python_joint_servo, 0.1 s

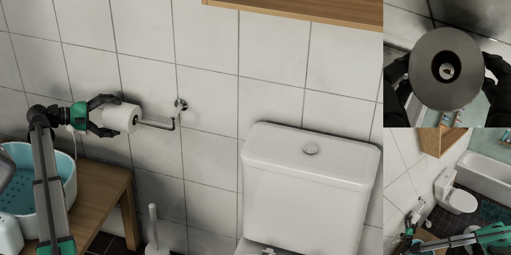R joints -81 210 210 -79 -93 73, 421 841 734, 96 -20 -20, 25 26 93, 86, tips 18 -53 147, 18 50 148, -18 50 148, -18 -52 147. Torso joints 453. Camera 44 -753 2053, 28 70 -65, 91 -41 -4
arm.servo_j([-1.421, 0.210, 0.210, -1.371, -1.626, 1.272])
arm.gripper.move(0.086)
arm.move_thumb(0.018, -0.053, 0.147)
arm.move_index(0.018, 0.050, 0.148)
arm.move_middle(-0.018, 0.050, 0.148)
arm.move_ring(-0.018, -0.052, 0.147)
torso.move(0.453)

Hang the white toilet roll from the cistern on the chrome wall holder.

arm.servo_j([-1.396, 0.202, 0.202, -1.372, -1.602, 1.268])
arm.gripper.move(0.072)
arm.move_thumb(0.018, -0.047, 0.148)
arm.move_index(0.018, 0.038, 0.148)
arm.move_middle(-0.018, 0.037, 0.147)
arm.move_ring(-0.018, -0.038, 0.148)
